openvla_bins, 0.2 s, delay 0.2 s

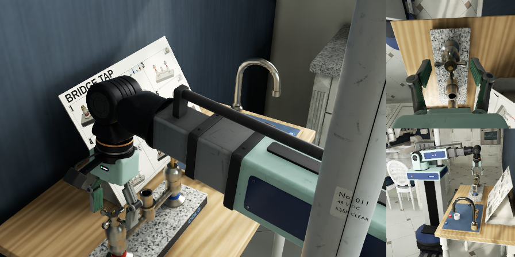R -148 158 789, -9 90 42, -86 -28 43, 71. Camera 724, 0 -83 -55

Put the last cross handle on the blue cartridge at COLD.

139 103 132 128 133 132 189
